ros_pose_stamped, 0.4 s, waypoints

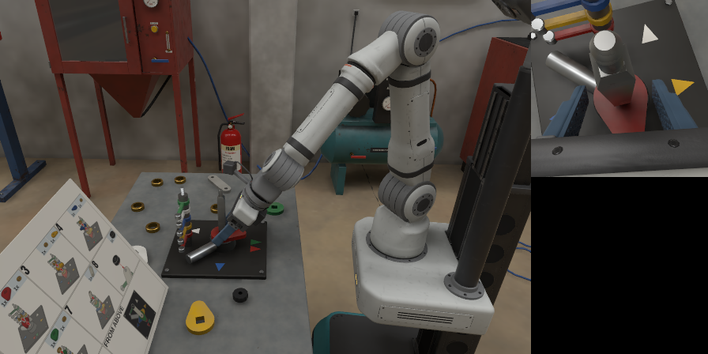R 507 188 876, 61 -4 -79, -6 -100 1, 65. Camera 314 931 1434, 11 -87 -48, -99 -13 1
pose: {position: {x: 0.5067, y: 0.1880, z: 0.8760}, orientation: {x: 0.946, y: -0.025, z: 0.324, w: 0.013}}
gripper: {position: 0.0647}

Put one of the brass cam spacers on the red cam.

pose: {position: {x: 0.5067, y: 0.1878, z: 0.8822}, orientation: {x: 0.946, y: -0.025, z: 0.324, w: 0.013}}
